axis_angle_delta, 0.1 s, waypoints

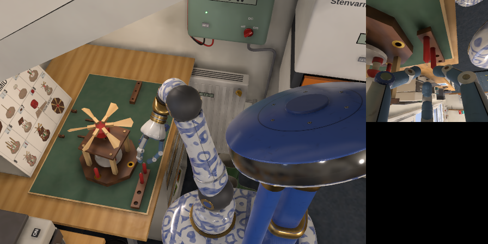R 336 -141 913, 24 61 -76, -65 68 34, 25, tips 0 -21 146, 18 10 146, -18 11 146. Base. Camera 50 605 2062, 12 -63 -77, -98 -19 0

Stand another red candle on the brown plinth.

position: 0.0 0.0 -2.7; rotation: -0.81 -0.47 0.34 0.4; gripper: 2.5; thumb: 0.0 0.0 0.0; index: 0.0 0.0 0.0; middle: 0.0 0.0 0.0
base: 0.0 0.0 0.0
